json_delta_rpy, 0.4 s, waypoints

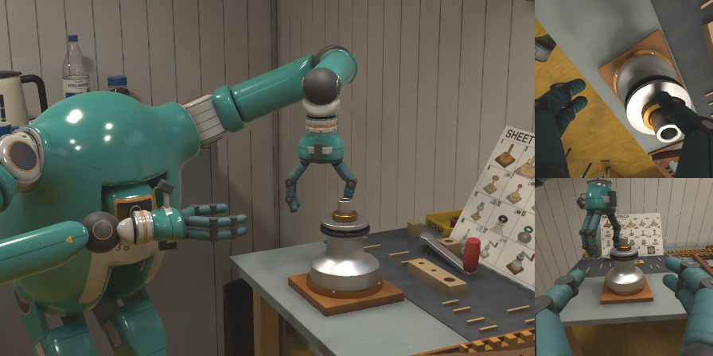R 455 -1 189, 38 93 -1, 93 -38 1, 95, tips 0 -57 146, 12 56 146, -12 55 146. L 483 210 173, -1 1 -100, 81 58 0, 82, tips 0 47 146, 12 -53 146, -12 -53 147. Base. Camera 1582 -925 659, -72 65 -26, 67 74 -2

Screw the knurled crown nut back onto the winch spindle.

{"right": {"position": {"x": 1.0, "y": -0.4, "z": -0.5}, "rotation": {"roll": 0.0, "pitch": 0.1, "yaw": 0.0}, "grip": 0.76, "thumb": {"thumb_x": 0.0, "thumb_y": 0.1, "thumb_z": -0.4}, "index": {"index_x": 0.0, "index_y": 0.3, "index_z": -0.1}, "middle": {"middle_x": 0.0, "middle_y": 0.6, "middle_z": -0.1}}, "left": {"position": {"x": 33.9, "y": -11.0, "z": -0.7}, "rotation": {"roll": -0.1, "pitch": -0.1, "yaw": -0.2}, "grip": 0.74, "thumb": {"thumb_x": 0.0, "thumb_y": 10.0, "thumb_z": -1.0}, "index": {"index_x": 0.0, "index_y": 0.2, "index_z": -0.2}, "middle": {"middle_x": 0.0, "middle_y": 0.1, "middle_z": -0.2}}, "base": {"forward": 0.4, "left": -0.2, "turn_left": -0.1}}
